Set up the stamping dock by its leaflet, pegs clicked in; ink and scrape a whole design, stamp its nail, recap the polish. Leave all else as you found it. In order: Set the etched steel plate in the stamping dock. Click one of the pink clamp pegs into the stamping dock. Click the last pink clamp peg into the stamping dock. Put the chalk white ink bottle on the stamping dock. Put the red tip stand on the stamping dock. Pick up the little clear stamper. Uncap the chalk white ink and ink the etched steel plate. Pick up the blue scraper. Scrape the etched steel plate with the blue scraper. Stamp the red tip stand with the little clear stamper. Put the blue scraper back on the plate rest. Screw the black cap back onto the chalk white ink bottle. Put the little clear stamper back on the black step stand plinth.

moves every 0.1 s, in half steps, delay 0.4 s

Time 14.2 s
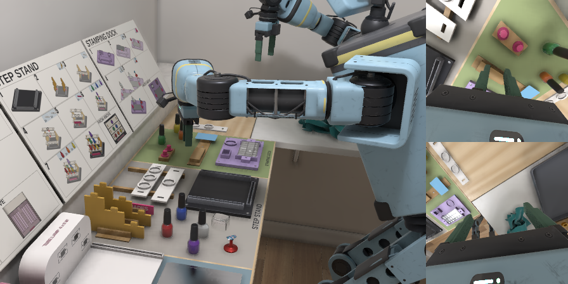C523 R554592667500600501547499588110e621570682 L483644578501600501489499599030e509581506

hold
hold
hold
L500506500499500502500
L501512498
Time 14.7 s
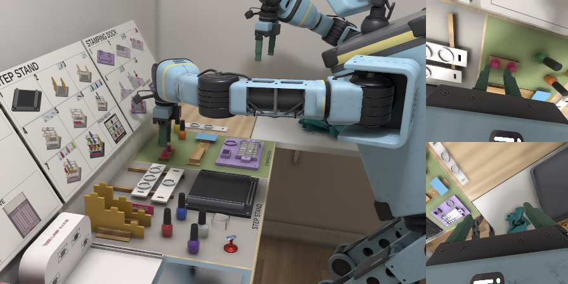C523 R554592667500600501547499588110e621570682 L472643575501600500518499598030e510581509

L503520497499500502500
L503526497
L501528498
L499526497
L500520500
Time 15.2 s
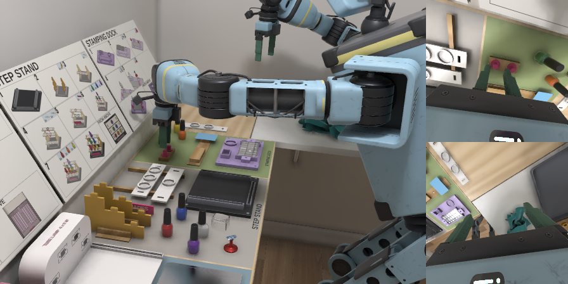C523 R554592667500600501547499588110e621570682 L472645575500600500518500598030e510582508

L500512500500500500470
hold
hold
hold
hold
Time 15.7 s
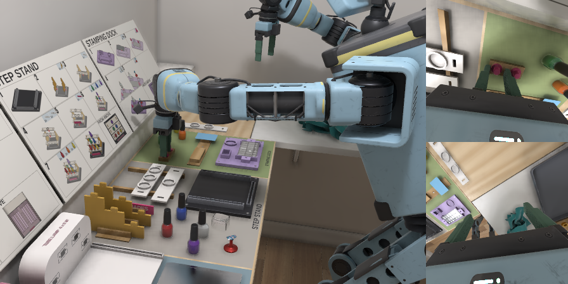C523 R554592667500600501547499588110e621570682 L472652575500600500518500598030e510585508

L500494500
L502486501
L502466501
L510450501
L542452498
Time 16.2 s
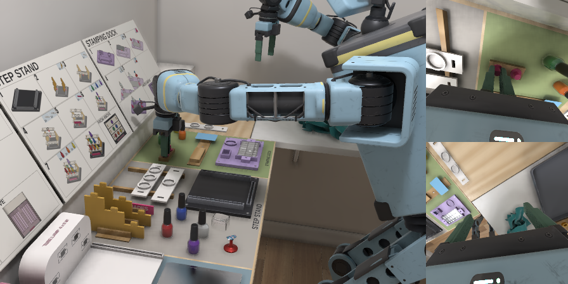C523 R554592667500600501547499588110e621570682 L472652575500600500518500598012e510585508

L579464495e492474458
L604482495
L619496495
L623502494
L623502494
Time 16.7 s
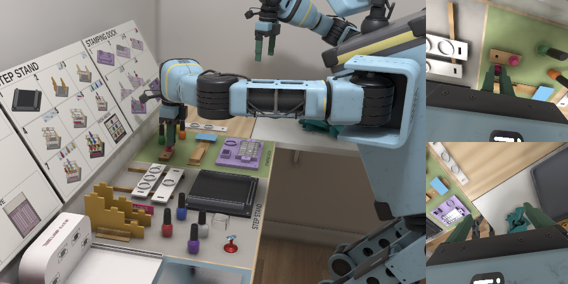C523 R554592667500600501547499588110e621571682 L482641574499600500518500598012e509579502

L623502494
L623502496
L610506496e500500513
L591512497
L557520499
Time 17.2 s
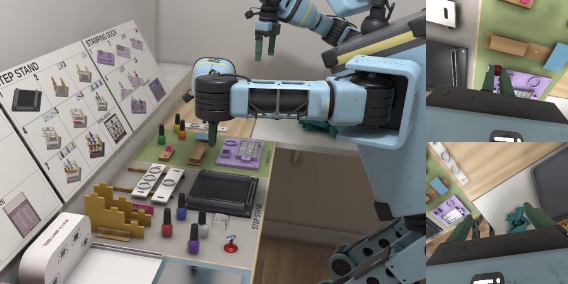C523 R554592667500600501547499588110e621571682 L515640573499600500518500598012e508579496

L525526499
L506516500
hold
hold
L500502500
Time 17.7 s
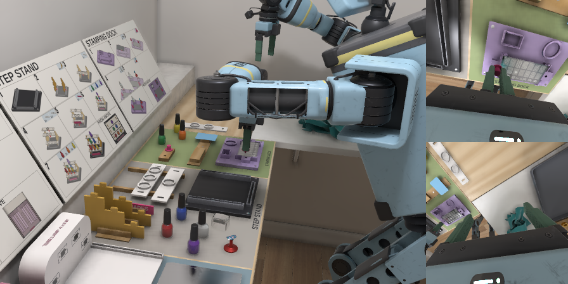C523 R554592667500600501547499588110e621570682 L534644572499600500518500598012e508580500

hold
L500504500
L500506500
L500508500
L500510500
L500512500
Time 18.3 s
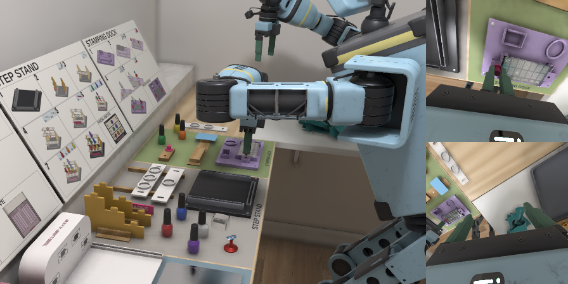C523 R554592667500600501547499588110e621570682 L535645572499600500518500598012e509581501

L500512500
L500514500
L500516500
L500518500
L500522500
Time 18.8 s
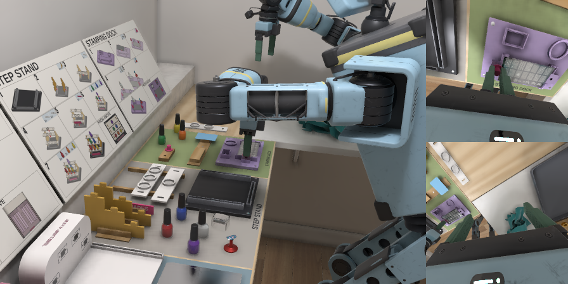C523 R554592666500600501547499588110e621570682 L535648572499600500518500598012e509583501

L500520500
L500514500
L500512500
L500508500
L500504500
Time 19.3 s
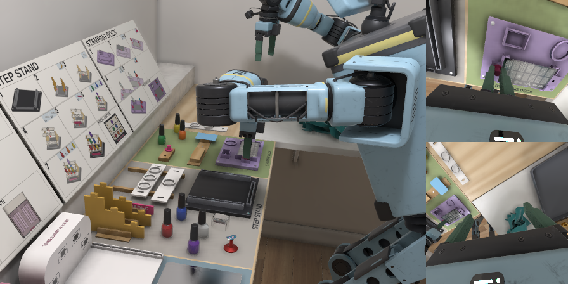C523 R554592666500600501547499588110e621570682 L535649572499600500518500598012e509584501

L500502500
L500500500
hold
hold
L500500500500500500513
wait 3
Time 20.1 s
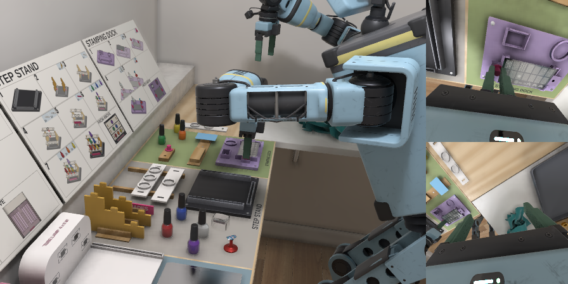C523 R554592667500600501547499588110e621570682 L535649572499600500518500598012e509584501

L500494500
L500486500
L486478504500500500505
L462474509
L430478516
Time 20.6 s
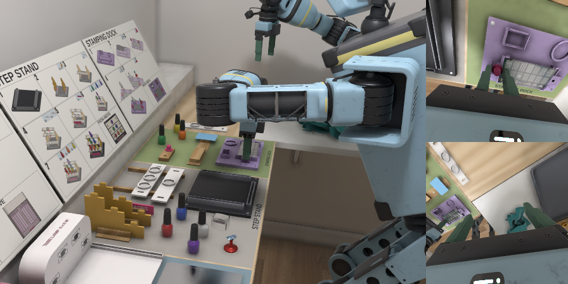C523 R554592667500600501547499588110e621570682 L535649572499600500518500598025e509584501

L403490522
L387498526e500492506
L382500528e502494515
L380498530502500501500e503498530
L382498528
